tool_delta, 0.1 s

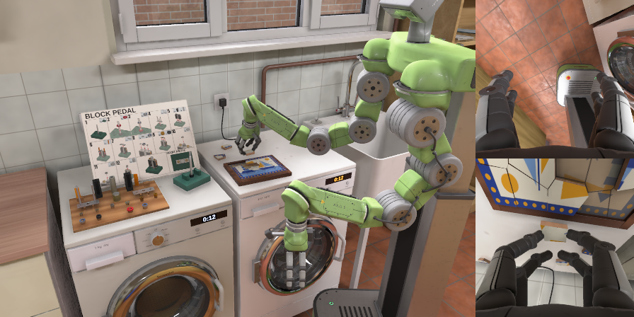R 35 691 1548, -8 92 39, -87 12 -47, 33, tips 18 -23 147, 18 25 147, -18 12 143, -18 -12 143. L 163 792 876, 0 100 0, 5 0 100, 126, tips 18 74 147, 18 -74 147, -18 -74 147, -18 74 147. Base. Camera 1603, 0 43 90, 100 1 0

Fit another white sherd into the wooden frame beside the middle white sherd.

R554517479508503501485t500515495i500478493m500494498r500506498 L500500500 B500500500
